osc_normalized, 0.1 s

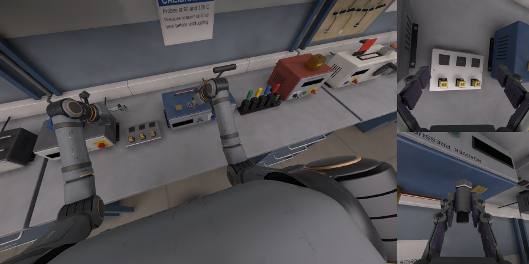R 600 -143 189, 55 27 -79, -44 90 0, 25. L 623 228 187, 49 -31 -82, 10 -91 40, 106. Camera 120 -20 697, 50 -16 -85, -30 -95 0

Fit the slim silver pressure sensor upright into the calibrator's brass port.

[0.062, 0.088, 0.000, -0.001, -0.003, 0.067, 1.00, 0.000, 0.000, 0.000, 0.000, 0.000, 0.000, -1.00]
